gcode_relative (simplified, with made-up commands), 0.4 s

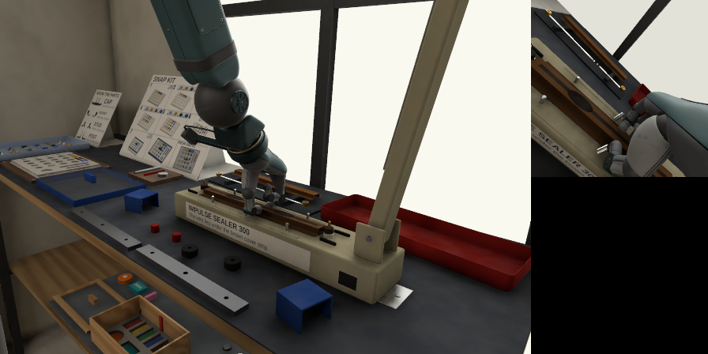R 74 -557 54, 0 0 -100, 0 -100 0, 7, tips 18 31 106, 18 62 108, 6 44 66. Base. Camera -344 -83 310, 63 -72 -28, -74 -67 3

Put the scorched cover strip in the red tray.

G91 G1 X0.1 Y-0.2 Z19.2 A0.0 B0.0 C0.0 S0.0
M100 (middle) 0.0 1.1 -3.2
